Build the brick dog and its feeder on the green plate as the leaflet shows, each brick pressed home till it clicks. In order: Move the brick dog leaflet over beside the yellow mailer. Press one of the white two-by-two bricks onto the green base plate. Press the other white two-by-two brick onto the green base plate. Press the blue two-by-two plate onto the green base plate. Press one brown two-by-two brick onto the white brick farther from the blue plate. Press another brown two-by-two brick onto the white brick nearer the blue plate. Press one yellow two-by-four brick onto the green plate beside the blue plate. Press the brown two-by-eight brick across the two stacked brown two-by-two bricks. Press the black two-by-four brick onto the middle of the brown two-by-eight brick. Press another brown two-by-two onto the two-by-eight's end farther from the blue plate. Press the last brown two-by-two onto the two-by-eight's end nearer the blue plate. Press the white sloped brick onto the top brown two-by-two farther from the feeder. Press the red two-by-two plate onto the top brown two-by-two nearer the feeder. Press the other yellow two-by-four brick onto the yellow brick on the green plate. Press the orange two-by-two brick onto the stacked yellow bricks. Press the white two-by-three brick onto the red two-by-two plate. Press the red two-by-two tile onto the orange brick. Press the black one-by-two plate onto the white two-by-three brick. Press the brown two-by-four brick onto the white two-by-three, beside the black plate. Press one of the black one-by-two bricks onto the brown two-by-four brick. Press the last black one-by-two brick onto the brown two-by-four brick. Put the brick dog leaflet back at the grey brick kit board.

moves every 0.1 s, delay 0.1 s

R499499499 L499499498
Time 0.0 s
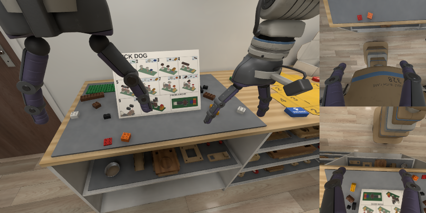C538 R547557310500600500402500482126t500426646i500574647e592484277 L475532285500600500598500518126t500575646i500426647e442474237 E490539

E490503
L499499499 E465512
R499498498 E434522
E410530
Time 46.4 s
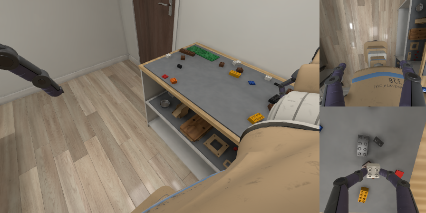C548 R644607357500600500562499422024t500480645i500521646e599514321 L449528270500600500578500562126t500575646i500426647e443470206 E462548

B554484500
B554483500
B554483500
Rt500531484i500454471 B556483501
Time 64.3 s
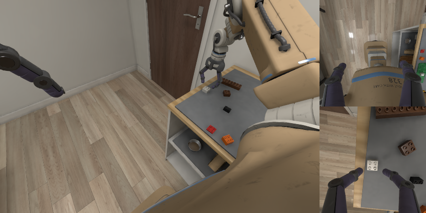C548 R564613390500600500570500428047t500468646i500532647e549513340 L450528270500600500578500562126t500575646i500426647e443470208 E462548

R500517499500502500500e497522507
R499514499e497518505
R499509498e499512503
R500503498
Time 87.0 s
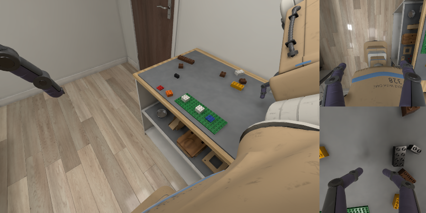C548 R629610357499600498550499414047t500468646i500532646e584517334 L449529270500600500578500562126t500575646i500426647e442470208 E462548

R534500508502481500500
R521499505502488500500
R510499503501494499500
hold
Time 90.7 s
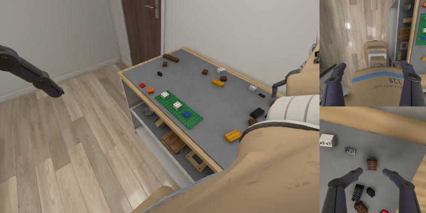C547 R645613362500600499575500434047t500468646i500532646e603529324 L449529270500600500578500562126t500575646i500426647e442470208 E462548

R498518499501499500500
R499515499
R500509498
R500503498
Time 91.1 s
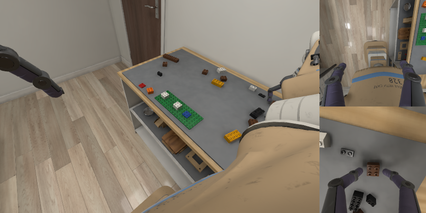C548 R644620363500600500575500434047t500468646i500532646e603533325 L449529270500600500578500562126t500575646i500426647e442470208 E462548

hold
hold
Rt500505500i500495500
hold
Rt500505500
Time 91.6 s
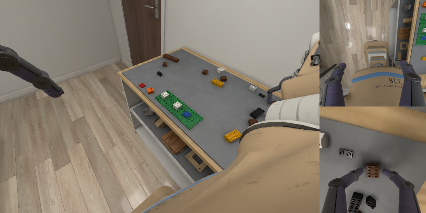C547 R644620363500600500575500434043t500470646i500530646e603534325 L449529270500600500578500562126t500575646i500426647e442470208 E462548

Rt500505500i500495500
Rt500505500i500495500
Rt500505500
Rt500505500i500495500
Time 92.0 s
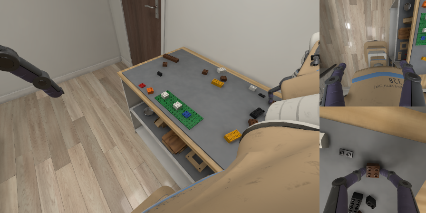C547 R644620363500600500575500434031t500477646i500524646e603534325 L449529270500600500578500562126t500575646i500426647e442470208 E462548

Rt500501500i500499500
Rt500512495i500481493
Rt500525488i500463481
R499497498t500533482i500453471
R497490498
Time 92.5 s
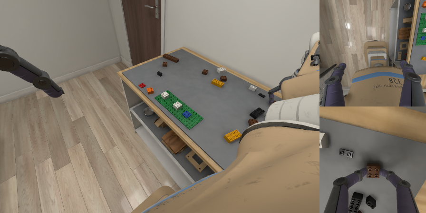C547 R644620363500600500575500434025t500480645i500522646e603534325 L449529270500600500578500562126t500575646i500426647e442470208 E462548

R492483498500501500500
R477482500
R461483502500501500500
R448487503500502500500
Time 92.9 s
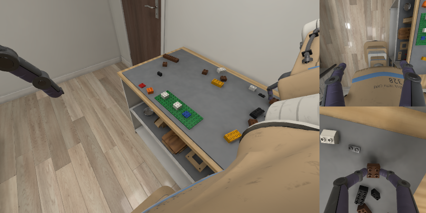C547 R635614364500600500575500433024t500481645i500522646e592525332 L449529270500600500578500562126t500575646i500426647e441470208 E462548

R441490504500502500500
R440493504499502500500
R440495504499503501500
R440496504
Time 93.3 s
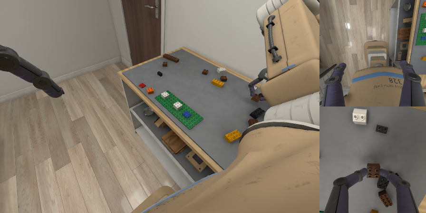C548 R610611366501600500572500431024t500481645i500522646e566519341 L449529270500600500578500562126t500575646i500426647e442470208 E462548

R441496504499502501500
R439497505499502500500e452490498
R441498505500502500500
R439497505500502501500
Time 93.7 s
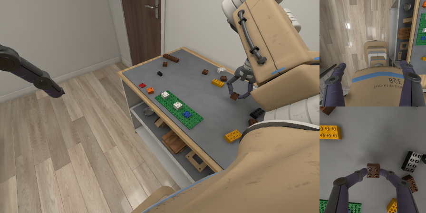C548 R588611368501600500570499429024t500481645i500522646e549516341 L449529270500600500578500562126t500575646i500426647e442470208 E462548

R440498505500503501500
R441498505
R441498505500502500500
R440498505500502500500
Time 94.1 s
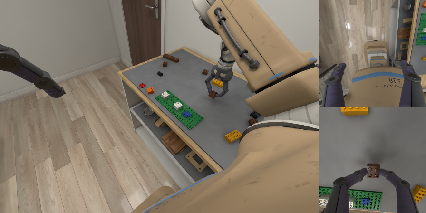C548 R559611371501600500568500426024t500481645i500522646e527513335 L450529270500600500578500562126t500575646i500426647e443470208 E462548

R440498505500502501500
R441498505500502501500
R440499505500502501500
R439499505500502500500
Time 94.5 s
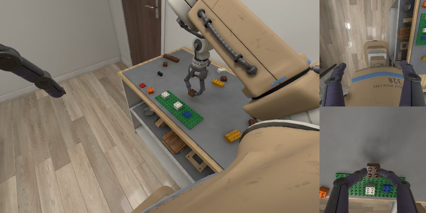C548 R536611373500600500566500425024t500481645i500522646e517513330 L450529270500600500578500562126t500575646i500426647e443470208 E462548

R441498506500502500500
R446498505501502501500e488509495
R455498503501502501500e489515498
R468500501
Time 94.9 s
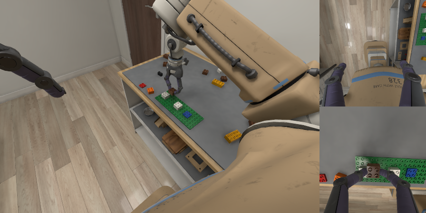C548 R512611376500600500563500423024t500481645i500522646e510515326 L450529270500600500578500562126t500575646i500426647e443470208 E462548

R482502500
R493501500
hold
hold
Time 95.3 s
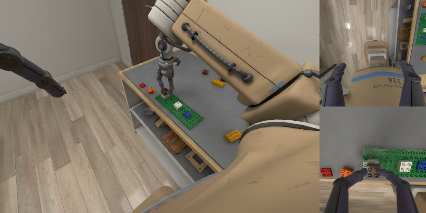C548 R505611377500600500563500422024t500481645i500522646e508518325 L450529270500600500578500562126t500575646i500426647e443470208 E462548

R500498498
hold
R501499500499501500500
R503500501
R503501501499500500500e505508507
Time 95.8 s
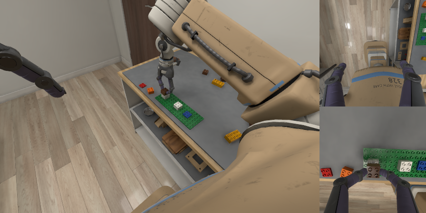C547 R505612377500600500562500422024t500481645i500522646e509518326 L450529270500600500578500562126t500575646i500426647e443470208 E462548

R501501499e501509504
R500501498e500506502
R500501498e500506502
R500502498e502504503
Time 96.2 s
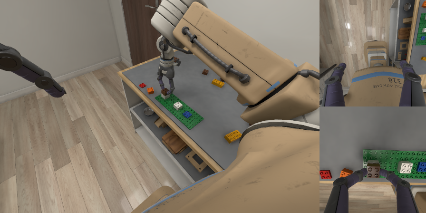C548 R506613377500600499562499422024t500481645i500522646e509520327 L450529270500600500578500562126t500575646i500426647e443470208 E462548

R500501498e502504503
R500500498e501504502
Re502502502
hold
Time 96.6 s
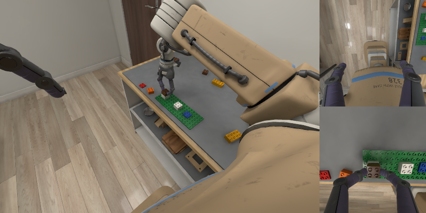C547 R506614378500600499563499422024t500481644i500522646e509521327 L450529270500600500578500562126t500575646i500426647e443470208 E462548

hold
R500503498
R500507498
R500509498
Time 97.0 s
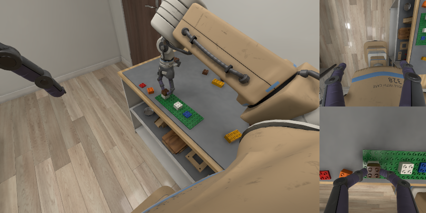C547 R506614378500600499563499422024t500481644i500522646e509521327 L450528270500600500578500562126t500575646i500426647e443470208 E462548

R500510498
hold
hold
R500504498
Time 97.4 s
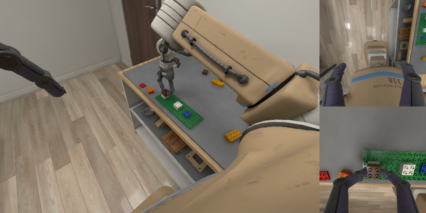C547 R506615378500600499563499422024t500481644i500522645e509522328 L450529270500600500578500562126t500575646i500426647e443470209 E462548

R500499498
R500499498
hold
hold
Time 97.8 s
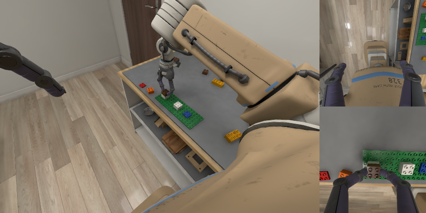C547 R506614378500600498563499422024t500481644i500522645e509522327 L450529270500600500578500562126t500575646i500426647e443470209 E462548

R500499498
Rt500524489i500463482
Rt500509497i500486496
R500498498t500499500i500501500
R500498498t500497500i500503500
R500496498t500496500i500504500
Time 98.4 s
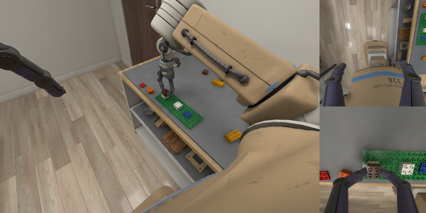C547 R506614378500600499562499422028t500479645i500524646e509521327 L450528270500600500578500562126t500575646i500426647e443470208 E462548

R500489498t500490500i500508500
R503483499500501500500t500490501
R519483503500509500500t500493501i500505501
R536487508500518500500
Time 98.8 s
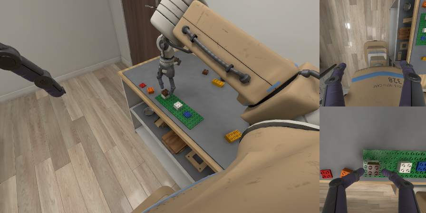C548 R507611378500600499562499422043t500471645i500530646e509519326 L450528270500600500578500562126t500575646i500426647e443470208 E462548

R549495512500524500500
R556500514501527500500
R559503515501528500500
R558504514501528500500
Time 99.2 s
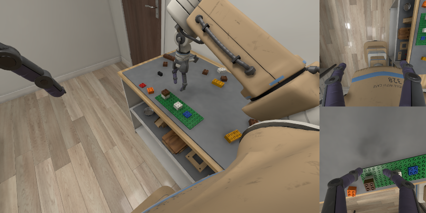C548 R526608383499600499534499406048t500468646i500532647e519516332 L450528270500600500578500562126t500575646i500426647e443470208 E462548

R552504512500525499500
R545503511500522499500
R533502508501516499500
R521501504501510499500
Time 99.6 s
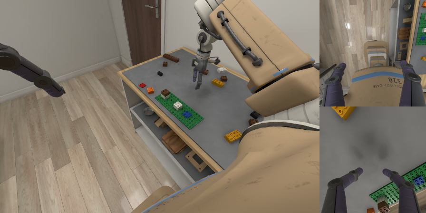C548 R548611389499600499496499400048t500468646i500532647e535518339 L450528269500600500578500562126t500575646i500426647e443470208 E462548

R509499500501505500500
R502498499
hold
hold
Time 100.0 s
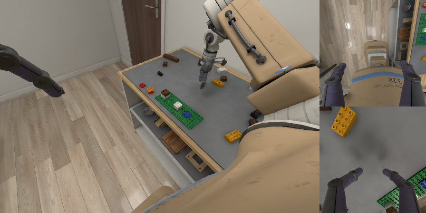C548 R554611391499600500486500401048t500468646i500532647e539518340 L450528269500600500578500562126t500575646i500426647e443470208 E462548

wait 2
B501500500
B505500500
B511499500
B517498500
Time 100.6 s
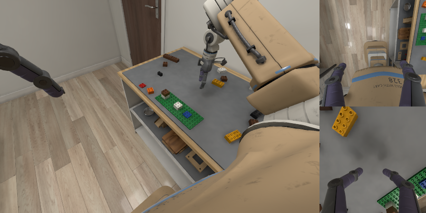C547 R554611391499600500486500401048t500468646i500532647e538519342 L449528270500600500578500562126t500575646i500426647e442470210 E462548

B522498501
B527498501
B531498501
B536497501
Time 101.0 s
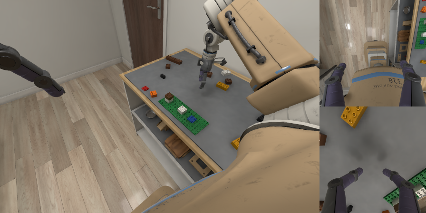C548 R554611391499600500486500401048t500468646i500532647e539519341 L449529270500600500578500562126t500575646i500426647e443470209 E462548

B540496501
B542496500
B545496500
B547496501
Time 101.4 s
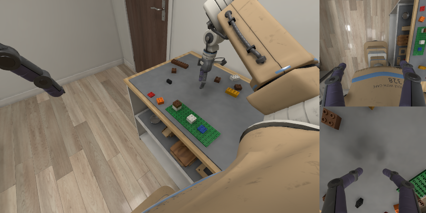C548 R554611391499600500486500401048t500468646i500532647e539519341 L449529270500600500578500562126t500575646i500426647e443470208 E462548

B547497501
B547497501
B547496501
B546496501
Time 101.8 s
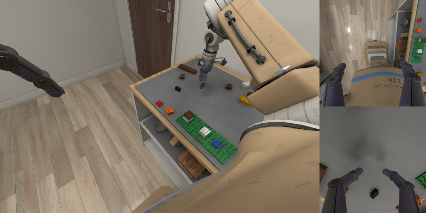C548 R554611391499600500486500401048t500468646i500532647e539518340 L450528269500600500578500562126t500575646i500426647e443470208 E462548

B543496501
B541496501
B536497501
R500497497500500500500 B533498501
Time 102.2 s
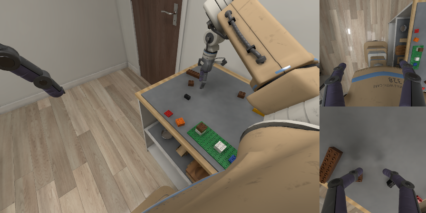C548 R554611391500600500486500401048t500468646i500532647e539518340 L450528269500600500578500562126t500575646i500426647e443470208 E462548

B528498500
R500498498 B523498500
B518498500
B513499500
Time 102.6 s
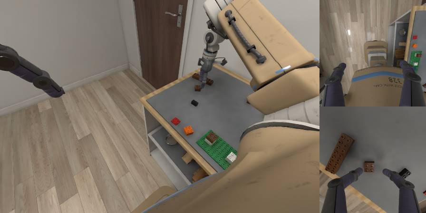C548 R554611391500600500486500401048t500468646i500532647e539518340 L450528269500600500578500562126t500575646i500426647e443470207 E462548

B507500500
hold
hold
hold
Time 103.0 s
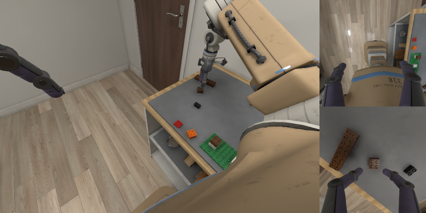C548 R554611391500600500486500401048t500468646i500532647e539518340 L450528269500600500578500562126t500575646i500426647e443470207 E462548

hold
hold
hold
hold
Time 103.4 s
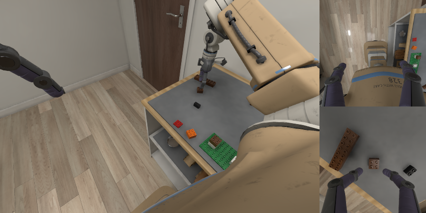C548 R554611391499600500486500401048t500468646i500532647e539519340 L450528270500600500578500562126t500575646i500426647e443470208 E462548

hold
R502501496
R503506495
R503513496
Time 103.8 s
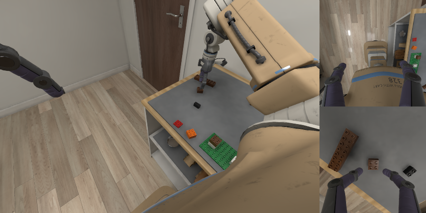C548 R554612390500600500486500401048t500468646i500532647e539519341 L450528269500600500578500562126t500575646i500426647e443470208 E462548

R501518497
R500516498
R500510498
hold
